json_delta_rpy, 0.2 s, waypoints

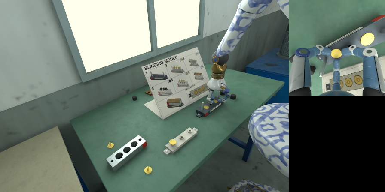R 455 -13 847, -1 0 -100, 81 58 -1, 28, tips 0 -24 133, 19 10 133, -19 10 133. Base. Camera 4 649 1375, 76 -39 -52, -51 -85 -12

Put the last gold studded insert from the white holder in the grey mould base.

{"arm": {"position": {"x": 0.1, "y": 0.0, "z": 4.3}, "grip": 0.24, "thumb": {"thumb_x": 0.0, "thumb_y": -2.4, "thumb_z": -0.1}, "index": {"index_x": 3.7, "index_y": 2.2, "index_z": 0.0}, "middle": {"middle_x": -3.7, "middle_y": 3.2, "middle_z": 0.0}}}
